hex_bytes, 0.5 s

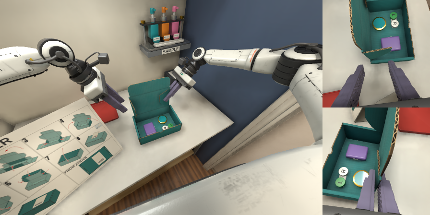R 23 409 426, -60 76 -26, -41 -1 91, 7. L -173 351 324, 35 92 17, 41 1 -91, 50. Base. Head -17 49. Camera 552, 0 75 66, 100 0 0

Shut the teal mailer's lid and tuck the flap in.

800800800800800800F99AA94F05E67F88477F39BE800800800800800
